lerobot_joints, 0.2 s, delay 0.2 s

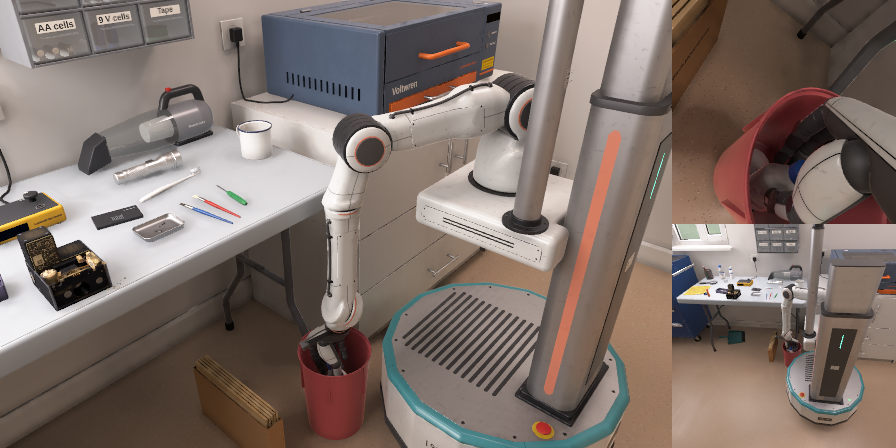R joints -59 90 89 -97 26 157, 323 325 193, -28 -2 -96, 93 -26 -26, 32, tips 22 41 176, 30 93 178, 6 94 178, -17 88 173, -39 92 155. Torso joints 340. Camera -401 1075 1279, 59 -63 -50, -74 -67 -2
{"j1.pos": -59.3, "j2.pos": 89.9, "j3.pos": 89.0, "j4.pos": -97.3, "j5.pos": 25.8, "j6.pos": 156.8, "grip.pos": 23, "thumb_x.pos": 21.6, "thumb_y.pos": 40.8, "thumb_z.pos": 175.9, "index_x.pos": 29.9, "index_y.pos": 93.3, "index_z.pos": 177.8, "middle_x.pos": 5.9, "middle_y.pos": 94.5, "middle_z.pos": 178.0, "ring_x.pos": -17.5, "ring_y.pos": 88.4, "ring_z.pos": 172.9, "little_x.pos": -39.0, "little_y.pos": 91.5, "little_z.pos": 155.1, "t1.pos": 339.9}

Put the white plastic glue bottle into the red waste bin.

{"j1.pos": -59.5, "j2.pos": 94.4, "j3.pos": 84.1, "j4.pos": -97.0, "j5.pos": 26.1, "j6.pos": 156.5, "grip.pos": 12, "thumb_x.pos": 23.8, "thumb_y.pos": 63.0, "thumb_z.pos": 169.6, "index_x.pos": 29.6, "index_y.pos": 78.9, "index_z.pos": 173.8, "middle_x.pos": 5.6, "middle_y.pos": 85.1, "middle_z.pos": 174.8, "ring_x.pos": -17.5, "ring_y.pos": 88.9, "ring_z.pos": 172.9, "little_x.pos": -39.0, "little_y.pos": 91.5, "little_z.pos": 155.1, "t1.pos": 340.1}
